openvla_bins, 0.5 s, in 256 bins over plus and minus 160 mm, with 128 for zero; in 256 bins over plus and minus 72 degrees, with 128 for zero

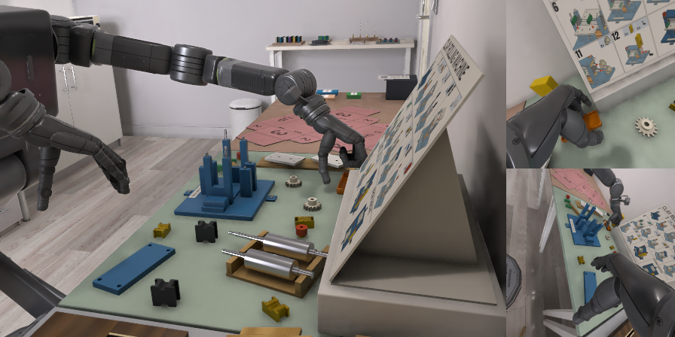R -268 39 750, 5 94 34, 83 -23 51, 96, tips 15 -12 123, 21 106 124, 4 106 125, -13 107 122, -28 104 102. L 189 20 988, 2 100 5, -94 0 33, 38, tips 15 -11 124, 15 -83 125, 6 -44 74, -10 -40 66, -22 -40 60. Base. Camera 402, -5 -94 -34

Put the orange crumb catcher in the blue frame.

128 128 128 128 128 128 255 128 128 128 128 128 128 128 128 128 128 128 128 128 128 128 129 139 132 128 128 128 100 128 128 128 128 128 128 128 128 128 128 128 128 128 128 128 128 128 128
